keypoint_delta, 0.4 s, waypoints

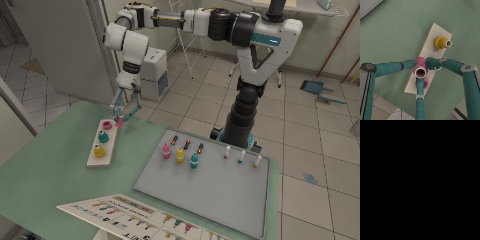R -234 562 550, -32 91 -26, -95 -32 5, 21, tips 0 -16 199, 15 9 199, -15 9 199. Base. Camera 704, 1 72 69, 100 -1 0

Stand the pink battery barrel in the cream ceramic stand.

R384517526548510555573533552t500511496i484492494m514491494 B500500500
